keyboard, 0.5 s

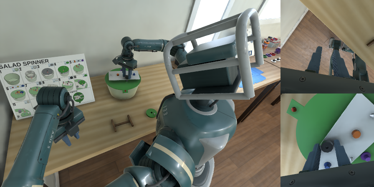R -38 536 737, 1 100 0, -84 0 54, 31. L -205 494 270, 0 100 -1, 56 1 83, 24. Base. Camera 695, 6 68 73, 100 -9 0

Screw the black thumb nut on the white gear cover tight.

R> q63
